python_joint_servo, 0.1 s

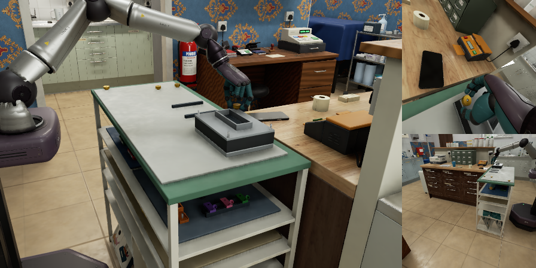R joints -27 52 -52 69 19 44 36, 710 -65 943, -1 1 -100, 69 -72 -2, 32, tips 15 23 124, 24 70 125, 6 71 125, -10 41 61, -22 40 54. Torso joints 609. Base. Camera 236 -1030 1294, 32 86 -40, 94 -34 2
arm.servo_j([-0.479, 0.914, -0.901, 1.210, 0.338, 0.770, 0.620])
arm.gripper.move(0.032)
arm.move_thumb(0.015, 0.023, 0.124)
arm.move_index(0.024, 0.070, 0.125)
arm.move_middle(0.006, 0.071, 0.125)
arm.move_ring(-0.010, 0.041, 0.061)
arm.move_little(-0.022, 0.040, 0.054)
torso.move(0.609)
base.move(0.000, 0.000, 0.000)

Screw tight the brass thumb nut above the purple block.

arm.servo_j([-0.208, 0.729, -0.493, 1.321, 0.398, 0.539, -0.076])
arm.move_thumb(0.015, 0.024, 0.124)
arm.move_middle(0.006, 0.070, 0.126)
arm.move_ring(-0.010, 0.041, 0.062)
arm.move_little(-0.021, 0.040, 0.057)
